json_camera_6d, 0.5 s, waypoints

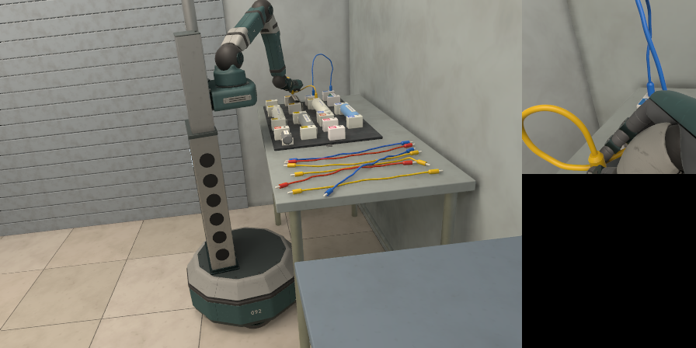R 179 -465 2274, -10 23 97, 95 -26 16, 2, tips 17 35 124, 16 58 125, 7 45 63. Base. Camera 1371, -10 -92 -39
{"arm": {"position": [0.179, -0.465, 2.274], "rotation": [-0.293, -0.936, 0.196, 0.951, -0.264, 0.163], "gripper": 0.002, "thumb": [0.017, 0.035, 0.124], "index": [0.016, 0.058, 0.125], "middle": [0.007, 0.045, 0.063]}, "base": [0.000, 0.000, 0.000]}

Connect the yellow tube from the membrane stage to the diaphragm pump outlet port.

{"arm": {"position": [0.178, -0.453, 2.278], "rotation": [-0.370, -0.911, 0.181, 0.926, -0.346, 0.149], "gripper": 0.000, "thumb": [0.019, 0.065, 0.110], "index": [0.022, 0.030, 0.110], "middle": [0.007, 0.045, 0.063]}, "base": [0.000, 0.000, -0.001]}
